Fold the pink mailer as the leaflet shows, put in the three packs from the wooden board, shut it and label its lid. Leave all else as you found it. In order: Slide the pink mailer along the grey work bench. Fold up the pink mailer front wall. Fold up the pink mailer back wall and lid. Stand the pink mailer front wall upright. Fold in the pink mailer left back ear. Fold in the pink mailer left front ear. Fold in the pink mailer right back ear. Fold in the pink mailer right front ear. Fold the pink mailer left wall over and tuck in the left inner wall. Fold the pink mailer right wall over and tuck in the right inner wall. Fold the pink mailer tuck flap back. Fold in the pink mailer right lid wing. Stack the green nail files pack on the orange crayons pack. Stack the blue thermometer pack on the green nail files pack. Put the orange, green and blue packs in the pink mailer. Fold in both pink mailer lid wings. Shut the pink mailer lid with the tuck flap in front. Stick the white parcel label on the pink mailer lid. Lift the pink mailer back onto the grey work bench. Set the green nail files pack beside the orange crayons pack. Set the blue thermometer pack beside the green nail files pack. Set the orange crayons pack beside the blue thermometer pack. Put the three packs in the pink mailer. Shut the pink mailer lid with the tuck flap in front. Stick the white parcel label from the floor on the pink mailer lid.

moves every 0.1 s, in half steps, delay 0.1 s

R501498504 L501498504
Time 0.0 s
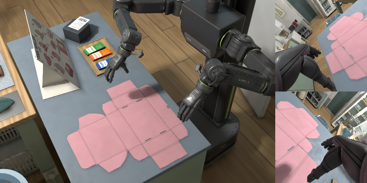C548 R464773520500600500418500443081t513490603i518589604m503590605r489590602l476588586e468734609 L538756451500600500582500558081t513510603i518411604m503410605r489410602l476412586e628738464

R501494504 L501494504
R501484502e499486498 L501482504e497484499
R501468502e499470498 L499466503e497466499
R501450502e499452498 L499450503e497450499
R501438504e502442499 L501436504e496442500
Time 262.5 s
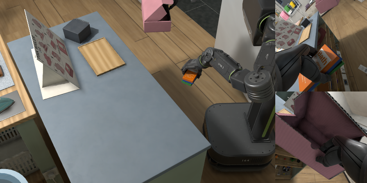C548 R530778661461592496408461496000t513534604i520544605m506544605r492536547l482535542e629720701 L553785532500600500580500441046t513493605i518434605m503434605r490434602l478437592e599721450

hold
hold
hold
hold
B501501501
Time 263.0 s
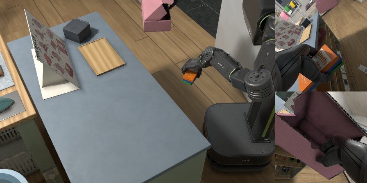C548 R530778661461592496408461496000t513534604i520544605m506544605r492536547l482535542e629719701 L553785532500600500580500441046t513493605i518434605m503434605r490434602l478437592e599721450

B502503502
B502504503
B503505503
B503506504
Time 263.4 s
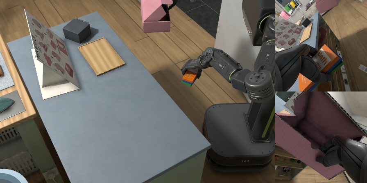C548 R529778658461592496408461495000t513534604i520544605m506544605r492536547l482535542e627719699 L552785529500600500581500441046t513493605i518434605m503434605r490434602l478437592e599721448

B504507505
B504508506
B505509506
B505509507
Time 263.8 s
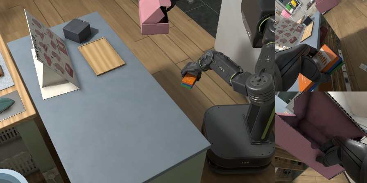C548 R526778653461592495408461493000t513534604i520544605m506544605r492536547l482535542e623719696 L551785524500600500582500443046t513493605i518434605m503434605r490434602l478437592e599721444

B505509507
B505509507
B505509506
B505508506
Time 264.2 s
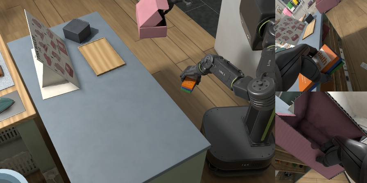C548 R522777646461592495408461491000t513534604i520544605m506544605r492536547l482535542e618719691 L550785518500600500583500444046t513493605i518434605m503434605r490434602l478437592e600721439

B504508506
B504507506
B504507505
Lt500481498l499500500 B503506504
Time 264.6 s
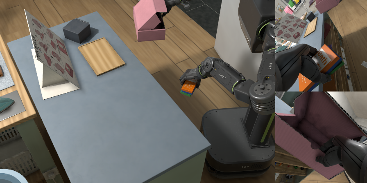C548 R519777641461592494409461490000t513534604i520544605m506544605r492536547l482535542e614719687 L549785513500600500584500446046t513493605i518434605m503434605r490434602l478437592e600721435

B502505503
B502503502
B502502502
R503498501 L503498501
